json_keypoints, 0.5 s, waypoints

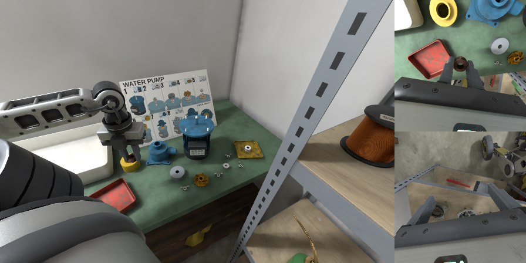R 13 -457 46, 0 0 -100, 0 100 0, 110. L 238 426 144, 0 0 -100, 67 -75 0, 26. Base. Head 39 39. Camera 107 54 520, 60 49 -63, 63 -78 0
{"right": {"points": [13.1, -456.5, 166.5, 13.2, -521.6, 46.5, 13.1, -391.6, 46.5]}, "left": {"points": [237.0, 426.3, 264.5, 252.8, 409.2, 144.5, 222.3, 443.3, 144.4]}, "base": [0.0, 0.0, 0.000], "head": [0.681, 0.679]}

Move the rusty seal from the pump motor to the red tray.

{"right": {"points": [13.2, -456.7, 166.3, 13.2, -521.7, 46.3, 13.1, -391.7, 46.3]}, "left": {"points": [134.2, 446.8, 190.7, 141.0, 439.2, 70.7, 127.3, 454.5, 70.7]}, "base": [-0.1, 0.0, 0.000]}
